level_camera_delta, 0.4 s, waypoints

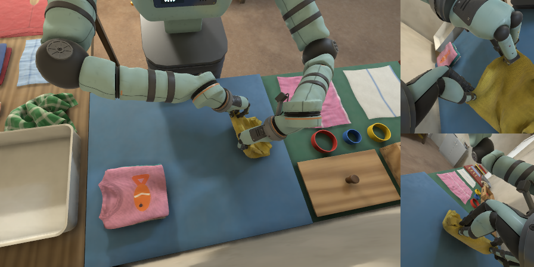R 149 567 310, 13 99 3, 99 -13 12, 2, tips 10 27 105, 18 40 105, 3 44 106. L 174 568 207, 12 99 2, 97 -13 23, 1, tips 12 -29 105, 17 -43 106, 3 -42 106. Base. Camera 681, 5 92 38, 100 -6 0

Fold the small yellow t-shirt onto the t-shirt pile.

R503492501499500503498t506527490i498486494m500491496 L504492500500500503499t504474489i499516493m501507496 B500500500
